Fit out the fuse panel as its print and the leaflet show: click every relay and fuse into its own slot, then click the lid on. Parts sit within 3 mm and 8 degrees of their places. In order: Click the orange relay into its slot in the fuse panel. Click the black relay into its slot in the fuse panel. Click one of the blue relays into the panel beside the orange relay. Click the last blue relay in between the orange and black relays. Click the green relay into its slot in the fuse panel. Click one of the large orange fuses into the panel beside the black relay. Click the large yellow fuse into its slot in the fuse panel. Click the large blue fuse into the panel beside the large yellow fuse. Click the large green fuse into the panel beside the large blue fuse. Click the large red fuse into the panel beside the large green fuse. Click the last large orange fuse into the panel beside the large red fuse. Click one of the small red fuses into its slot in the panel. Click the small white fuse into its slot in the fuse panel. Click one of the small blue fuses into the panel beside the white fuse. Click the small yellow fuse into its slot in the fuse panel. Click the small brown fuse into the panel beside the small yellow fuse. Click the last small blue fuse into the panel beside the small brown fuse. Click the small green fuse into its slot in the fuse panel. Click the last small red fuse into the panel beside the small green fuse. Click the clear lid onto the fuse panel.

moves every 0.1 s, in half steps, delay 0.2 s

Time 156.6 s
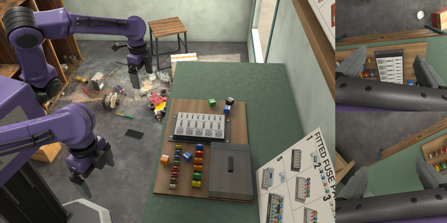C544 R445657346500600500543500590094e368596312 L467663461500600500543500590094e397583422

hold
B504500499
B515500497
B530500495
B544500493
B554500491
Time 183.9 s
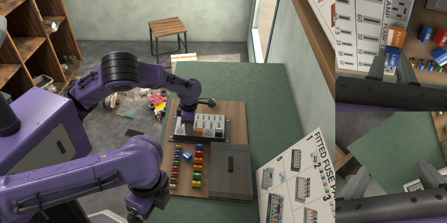C544 R482657320500600500548500588094e404596291 L510712436500600500483500401027e464602391

hold
hold
L500496500
L499478497499504502500
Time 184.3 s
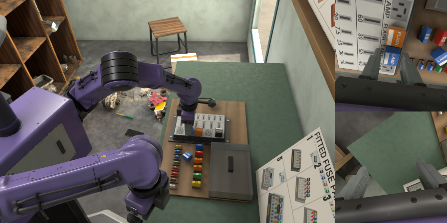C544 R482657320500600500548500588094e404596291 L510711436500600500483500401040e464602391

L497458492500508500500
L494452469500522500500e457468495
L489462443500534500500e449460502
L487478423500544500500e448456510
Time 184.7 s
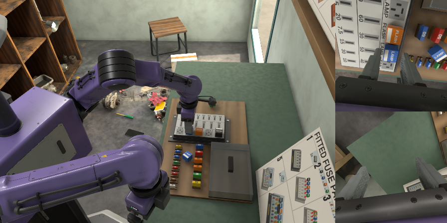C544 R483657320500600500548500588094e404596291 L510708436500600500481500402040e462601390

L486492416500548500500e453460513
L487502414500550500500e463470510
L487510414499550502500e473478512
L488524421497548501500e488488508
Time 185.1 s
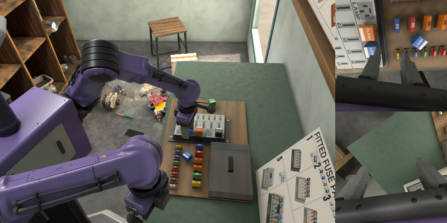C544 R482657320500600500548500588094e404596291 L508703423500600501457501410040e454594391

L490536433498546499500e502500505
L493546456498536499500
L495546476500526500500
L498532490
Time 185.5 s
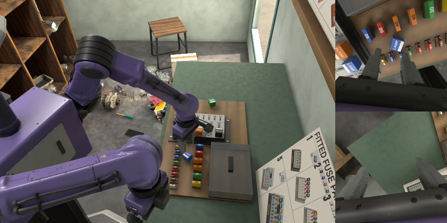C544 R482657320500600500548500588094e404596291 L506708410500600500433501425040e451591392

hold
hold
hold
L500514500
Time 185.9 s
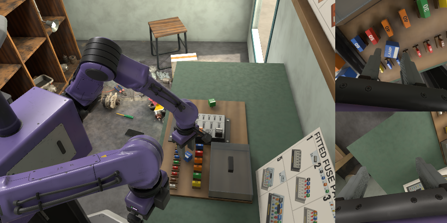C544 R482657320500600500548500588094e404596291 L505713408500600501427500431040e454593392

L502530501
L502538501
L500532500498500499500
L500520500
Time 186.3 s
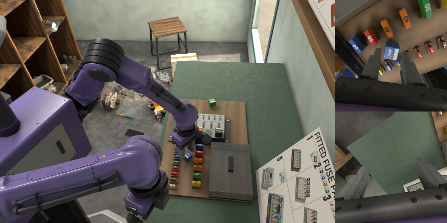C544 R482657320500600500548500588094e404596291 L505715408500600500427500431040e455594392

hold
L498502499500500500500
hold
L500500500
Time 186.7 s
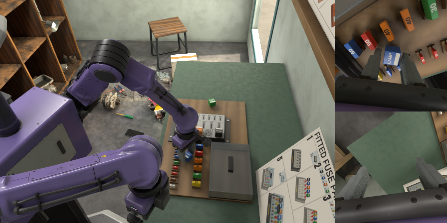C544 R482657320500600500548500588094e404596291 L505719408500600500427500431040e459596393

hold
L500500500500500500460
hold
hold
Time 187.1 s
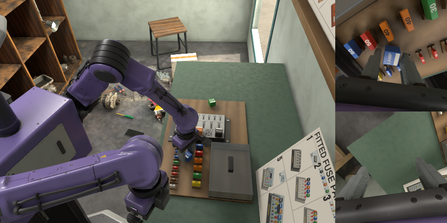C544 R482657320500600500548500588094e404596291 L505719408500600500427500431039e459596393

hold
L500490500500504500500
L500474500500512500500
L501460503500522500500
L501456503500534500500
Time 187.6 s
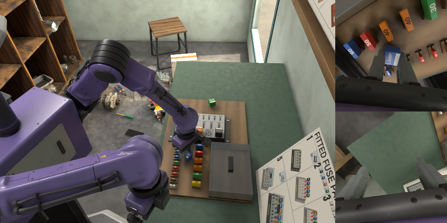C544 R482657320500600500548500588094e404596291 L505719408500600500427500431027e458596393

L501458503500544500500
L503460503500548500500
L505462504500550500500
L507462505500550500500
